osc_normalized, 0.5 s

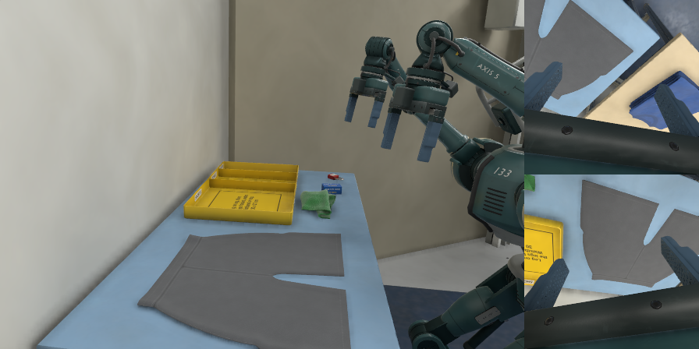R 480 -74 395, 19 9 -98, -41 91 0, 110. L 464 339 396, 18 7 -98, -34 94 0, 110. Base. Camera 704 1157 555, 5 -96 -26, -100 -5 2

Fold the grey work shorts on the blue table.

[0.000, 0.000, 0.000, 0.000, 0.000, 0.000, -1.00, 0.000, 0.000, 0.000, 0.000, 0.000, 0.000, -1.00, 0.036, 0.209, 0.059]
